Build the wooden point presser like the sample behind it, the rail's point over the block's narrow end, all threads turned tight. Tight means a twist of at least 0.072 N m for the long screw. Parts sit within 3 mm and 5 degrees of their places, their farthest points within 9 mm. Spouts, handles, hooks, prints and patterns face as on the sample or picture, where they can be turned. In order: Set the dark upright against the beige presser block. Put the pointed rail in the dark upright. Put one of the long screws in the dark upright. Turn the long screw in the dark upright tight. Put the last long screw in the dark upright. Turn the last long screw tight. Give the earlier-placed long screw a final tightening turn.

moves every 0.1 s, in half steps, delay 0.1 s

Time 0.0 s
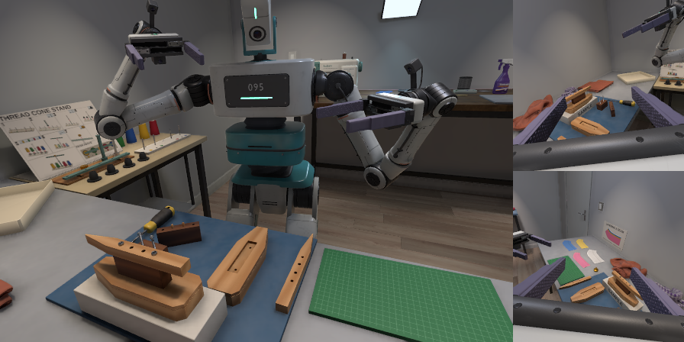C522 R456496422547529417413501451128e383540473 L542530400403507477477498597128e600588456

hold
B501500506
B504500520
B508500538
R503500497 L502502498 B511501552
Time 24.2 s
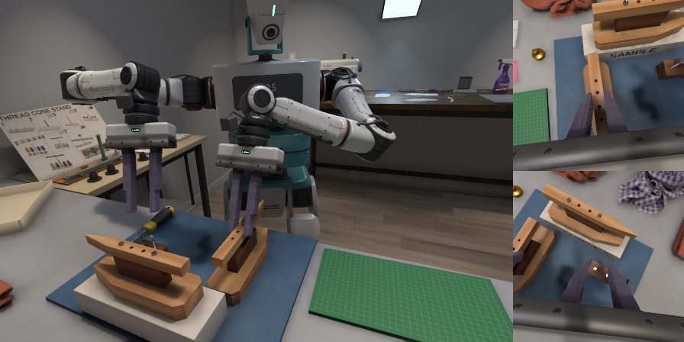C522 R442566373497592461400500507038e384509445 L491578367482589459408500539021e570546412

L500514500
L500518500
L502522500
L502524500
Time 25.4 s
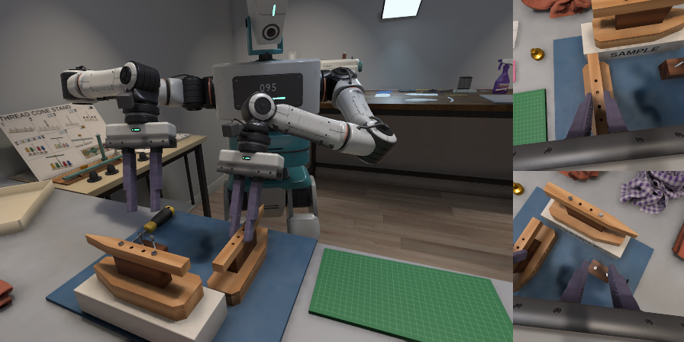C522 R442566373498592462400499504038e384509445 L491581367482588456408500539021e572549412

R502506498512468509500 L502502502
R502510500515456514500
R502512500517446514500 L500496500
R502512500519442515500 L500492500
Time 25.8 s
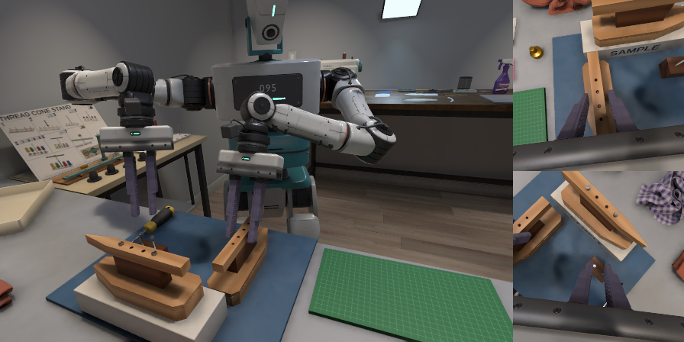C522 R443568373499596471403492476022e386509442 L491582367483589458408500539038e571548412

R502512500520440513500 L500486500
R502512500520438511500 L500474500
R502514500521438509500e520494476 L502462502500502500500
R502516500519442506500 L507456508498506502500
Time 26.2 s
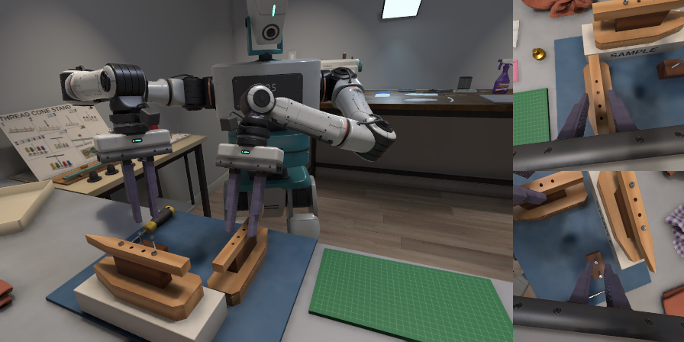C522 R443571373501599486425491434022e390509437 L491577367483589459408500539038e571546412

R502516500517448506500 L513454513493510505462
R500516500514458503500 L522458521488516510500
R500514500510470502500 L528468531485524513500
R500514500506482501500 L536486541480530516500
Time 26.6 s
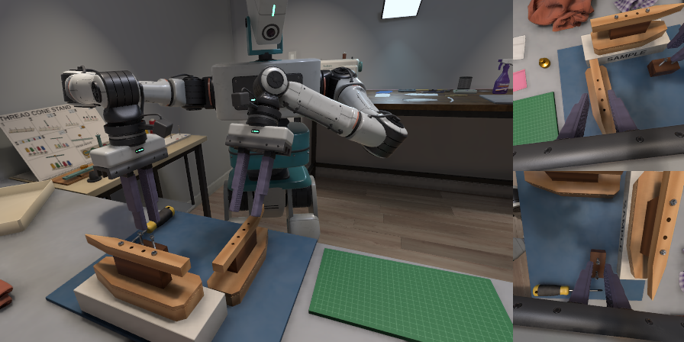C522 R443574373501600499453499412022e394509432 L495567371474585455412498548038e576544411

R500512500502490500500 L543504546477534520500e610556549
R500508500 L545520549477534520500
R500504500 L541534548478534518500
L534544542480528514500
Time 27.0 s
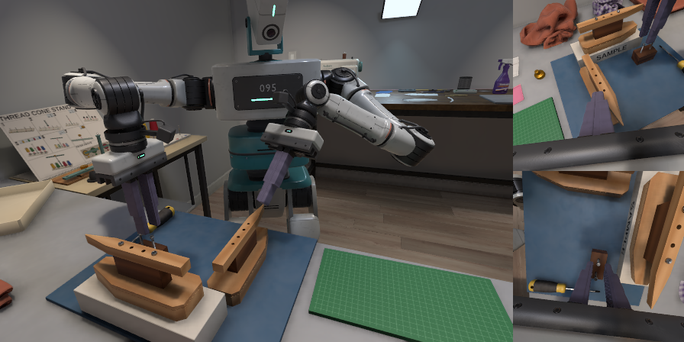C522 R443576373500600500460500409022e395510430 L505570383448570451430498571000e606558426

L528550533485522511500
L518546522490516508500
L510538512495510505500
L503526505
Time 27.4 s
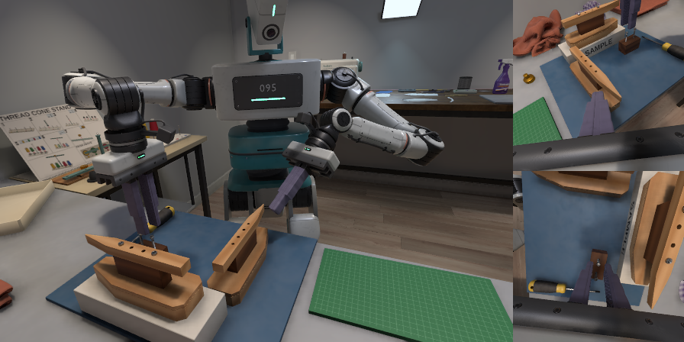C522 R443576373500600500459500409022e395510430 L509580388437561452439500580000e620563441

L502518500
L500512500
hold
L500502500
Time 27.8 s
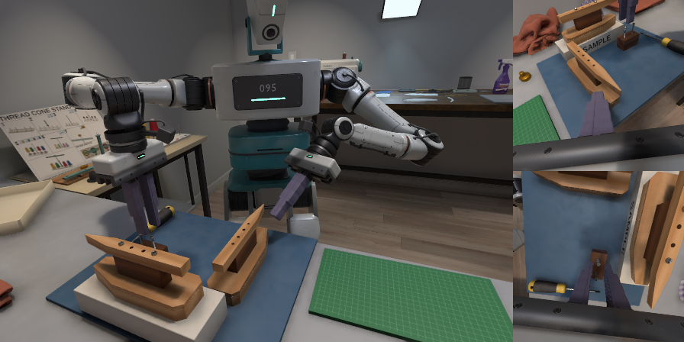C522 R443576373500600500459500409022e395510430 L510583388437562452440500580000e620564442

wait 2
R502506500 L497504497
R502510500 L491506494
R500516500500500502500 L486510489
R500518500 L481514485
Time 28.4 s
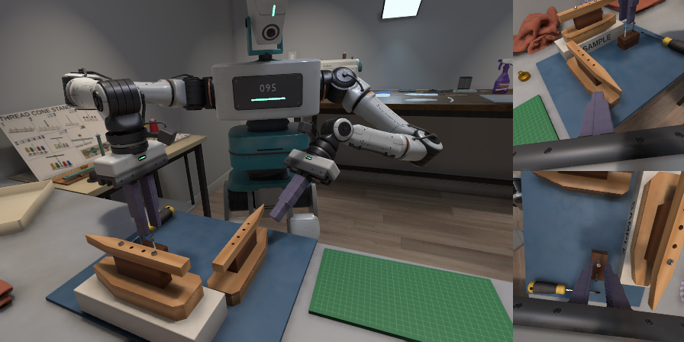C522 R444577373500600500459500409022e395510430 L509583387437562452440500580000e619564442

R502520500 L475518482
R500518500 L475520482
R500512500 L479518485
R500506500 L484514488
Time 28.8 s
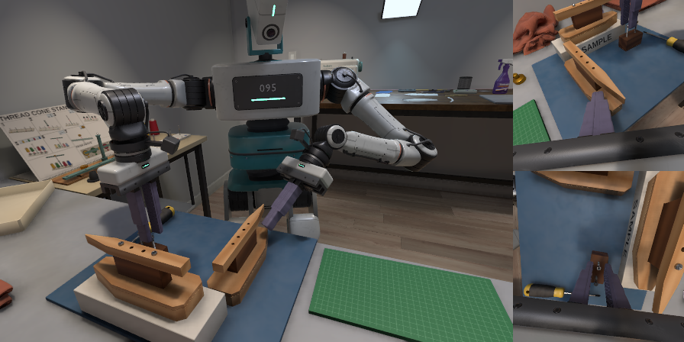C522 R444582373499600500459500409022e395512430 L503588383437562452440500580000e613568439

L490508492
R500502500 L495506495
hold
hold
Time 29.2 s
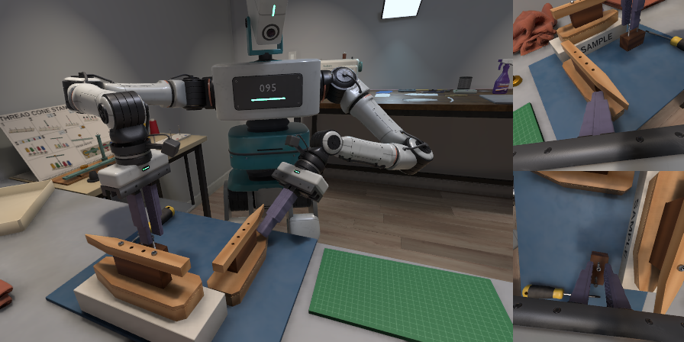C522 R444582373499600500459500409022e395512430 L501589382437562452440500580000e612568439

R500500500500500500478
hold
L500500500
hold
hold
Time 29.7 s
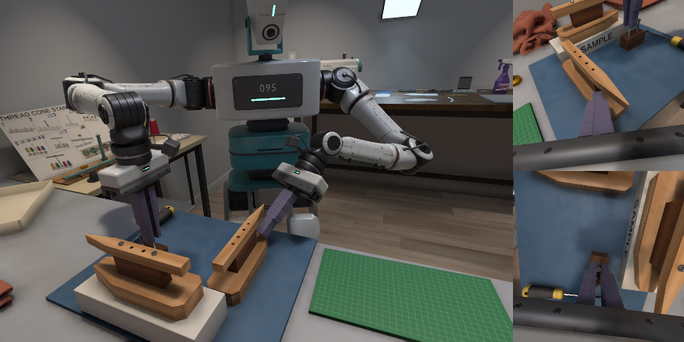C522 R444583373499600500459500409008e395512430 L501589382437562452440500580000e611569439

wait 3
R500492500 L500504500
R500482500 L500510500
R500470500 L500514500
R500458500 L500516500
